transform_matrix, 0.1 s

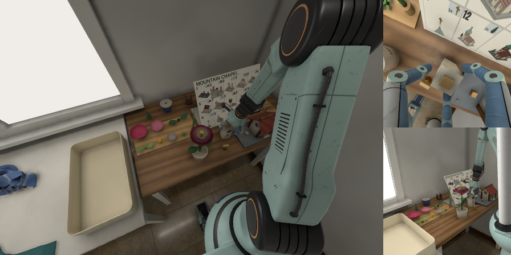R 387 -135 98, 18 10 -98, -1 -99 -10, 68, tips 0 -42 146, 36 21 146, -36 21 146. Base. Camera 38 189 763, 52 -17 -84, -31 -95 0
matrix: 0.984 -0.015 0.178 0.387 -0.033 -0.994 0.101 -0.135 0.176 -0.105 -0.979 0.098; gripper: 0.068; thumb: 0.000 -0.042 0.146; index: 0.036 0.021 0.146; middle: -0.036 0.021 0.146
base: 0.000 0.000 0.000

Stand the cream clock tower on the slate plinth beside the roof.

matrix: 0.984 -0.015 0.179 0.387 -0.033 -0.994 0.100 -0.135 0.177 -0.105 -0.979 0.099; gripper: 0.060; thumb: 0.000 -0.038 0.146; index: 0.032 0.018 0.146; middle: -0.032 0.019 0.146
